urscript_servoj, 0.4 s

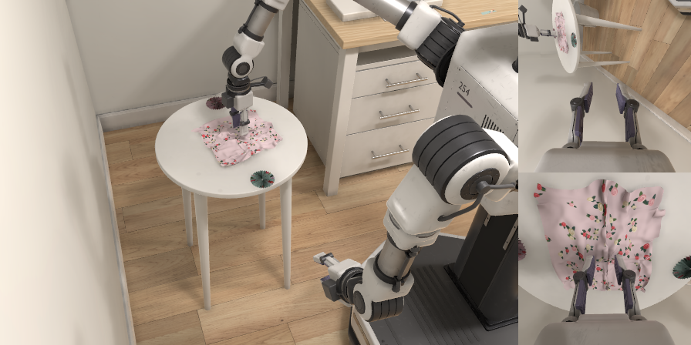R joints 125 42 95 -47 -31 -10, 503 -501 663, 0 0 -100, -28 96 0, 33. L joints 123 3 117 88 -50 -78, 484 91 736, 7 -78 -63, -14 61 -78, 40. Torso joints 490. Camera 813 688 1662, -21 -69 -70, -96 29 0
servoj([2.1868, 0.7287, 1.6601, -0.8190, -0.5484, -0.1705]) # right
rq_move(168) # right
servoj([2.1495, 0.0488, 2.0451, 1.5393, -0.8693, -1.3551]) # left
rq_move(149) # left
set_torso([0.490])

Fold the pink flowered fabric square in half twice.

servoj([2.1009, 0.7048, 1.6255, -0.7658, -0.4834, -0.2084]) # right
